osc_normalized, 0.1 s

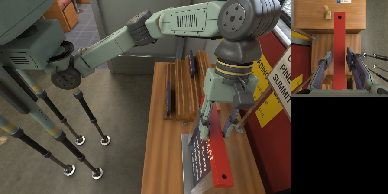R 750 -277 296, -1 -35 -94, -100 3 0, 42. Base. Camera 607 -476 652, -8 64 -77, 100 7 -4

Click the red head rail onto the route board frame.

[0.000, 0.000, 0.000, 0.000, 0.000, 0.000, 0.18, 0.000, 0.000, 0.000]
